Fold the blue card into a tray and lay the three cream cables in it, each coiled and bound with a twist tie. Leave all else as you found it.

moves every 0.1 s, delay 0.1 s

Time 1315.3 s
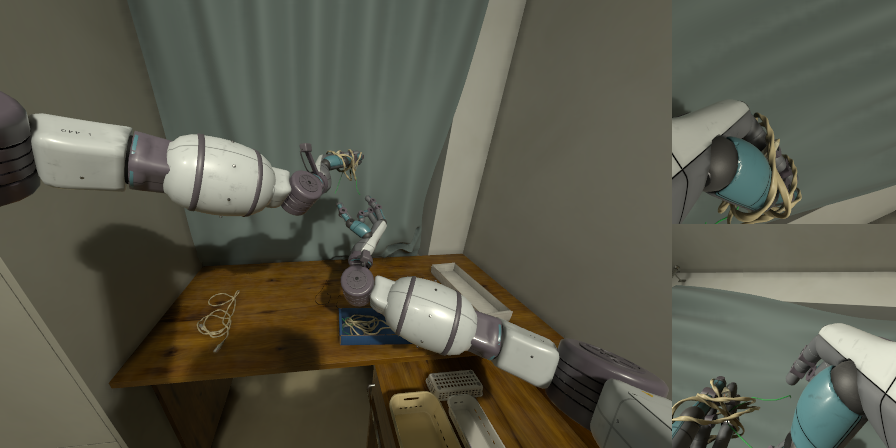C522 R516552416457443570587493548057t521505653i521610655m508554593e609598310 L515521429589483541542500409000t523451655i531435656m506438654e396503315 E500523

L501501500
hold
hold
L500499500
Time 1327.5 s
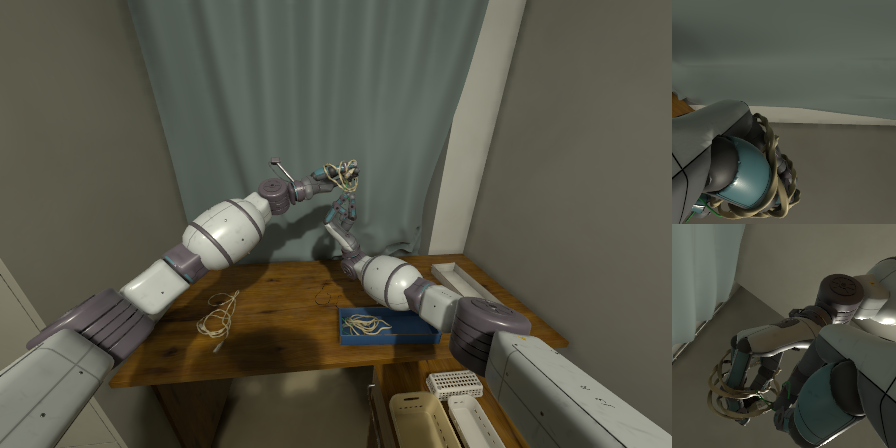C522 R510549420534406492406467489000t520550651i525563653m509556579e571589328 L512528427588456482464465414000t522451655i530436655m505439654e398581322 E500523

R502501500502517491500 L501502499498505498500
R502501499503516490500 L500502500498504498500
R502500499503516490500e525492496 L499501500498504498500
R503500499502516490500 L500501500498504498500e509505501
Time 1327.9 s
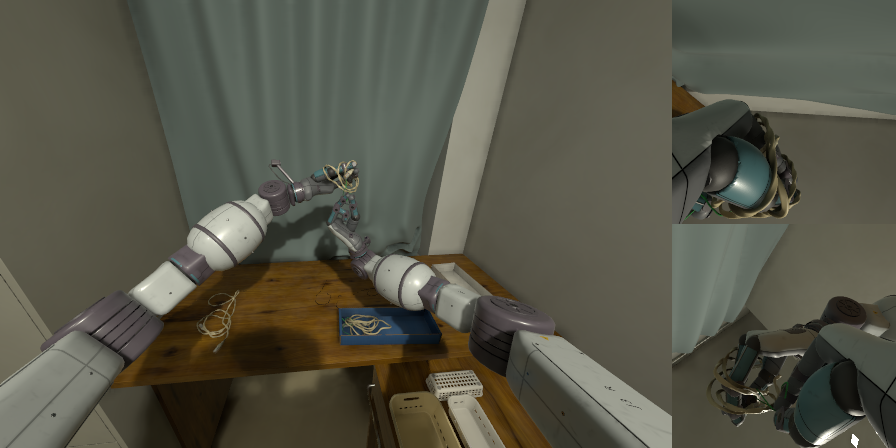C522 R510550420518403483403480511000t520550651i525563653m509556579e580587327 L511528427585452477457463417000t522451655i530436655m505439654e401582322 E500523

R504497497502516490500 L502498498498503499500e508505501
R507494494503516490500 L505494495498502500500
R509489491504516490500 L507489491498500502500
R510484489505516490500 L509484488498499503500
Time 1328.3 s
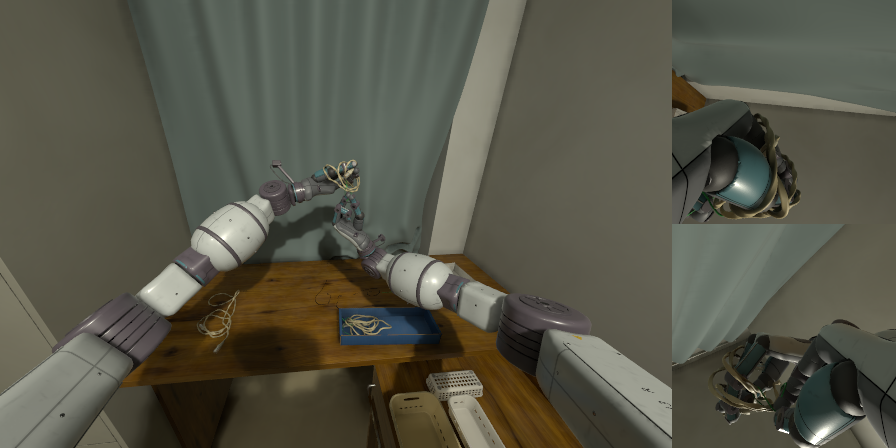C522 R511549419501403478405491531000t520550651i525563653m509556579e593584324 L512528427583450475453462420000t522451655i530436655m505439654e403584323 E500523

R512480487506515490500 L509481487499497503500t501478493i499514495m501504498
R513480486506515490500 L511482486499497504500t501480493i499513495
R513479486505516490500 L512480486498496505500
R513479486505516489500e537495479 L512479486498496505500t501479493i499514495
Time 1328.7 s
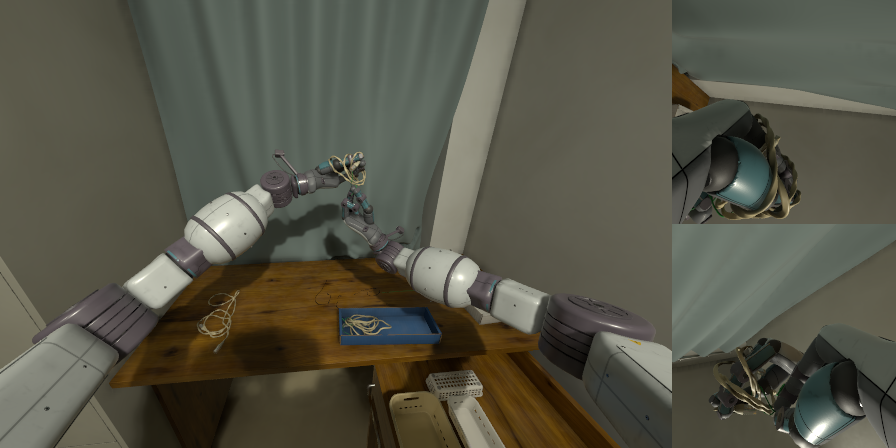C522 R514543414482406472414501551000t520550651i525563653m509556579e608580318 L516522422585453478456458420000t522451655i530436655m506439654e398577323 E500523

R513480485505515489500e534502477 L512480485499497504500t502475491i499516494m500505497
R513480485505515490500e529514476 L512480486499497504500t502477492i500515495
R513479485505515490500e523524474 L512480486498496505500t501480493i500513495m500504498
R513479486505516490500e519527474 L511479486498496505500t501479493i500514495m501504498
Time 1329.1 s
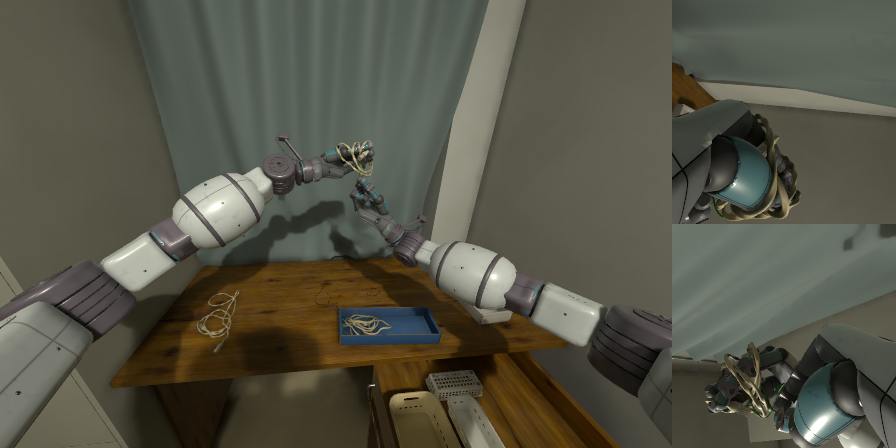C522 R519533407460413472431509572000t520550651i525563653m509556579e622581309 L521513416589458484464454419000t522451655i530435655m505439654e392564323 E500523

R514477485505516490500e517522476 L511479486499497505500
R513479484505516490500e517517478 L512482486499497505500t501475491i498515494m501505497
R513479485505516490500e517511479 L512480486499496505500t500478493i498514495m501504498
R513478484504515490500e517505480 L512479486498496505500t501477492i498515494m501505497
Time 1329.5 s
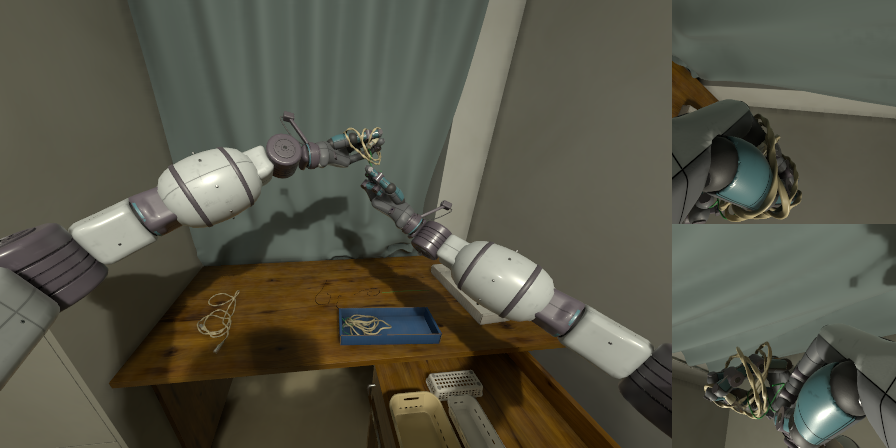C522 R524525402442422478451512586000t520551651i525563653m509556579e630590298 L526505410593464490471450418000t523451655i531436655m506439654e388546321 E500523

R513478484504515491500e517500481 L511479485498497505500t501480493i499514495m500504498
R512478483504516491500e518496482 L512480485499497504500
R511478483504516490500e518494483 L512480486499496504500t501478492i498516494m500505497
R511480485504514491500e517491485 L511482488498496505500t501474490i498517493m501506497
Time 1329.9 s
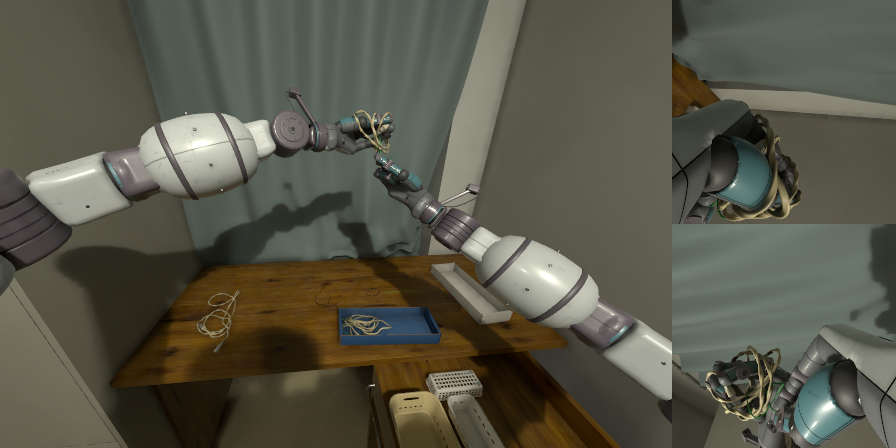C522 R528516395427432488474512596000t520551651i525563653m509556579e637590291 L531496405595469495478447418000t523450655i531435656m506438654e386525317 E500523

R508487490503509494500e511493491 L507487492t502471489i498519492m501507496
R503495496e504497496 L503496497t502469487i498521491m501508496
Re500501500 Lt502470488i497520491m501508496
Lt501478492i497514494m501505497
